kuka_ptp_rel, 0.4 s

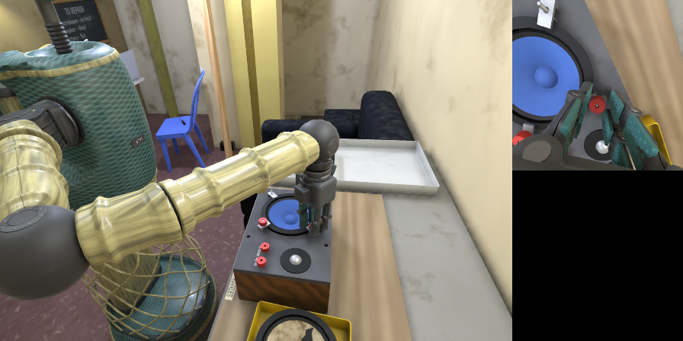R joints 94 39 85 96 -87 -88 6, 792 -139 1034, 0 0 -100, 78 -63 0, 26. Torso joints 709. Base. Camera 854 -664 1551, -30 78 -56, 95 31 -8

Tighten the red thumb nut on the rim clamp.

PTP_REL {A1 0.32, A2 -0.04, A3 0.02, A4 -0.02, A5 0.21, A6 -0.39, A7 -43.25}
SET_torso({t1 -4.3})
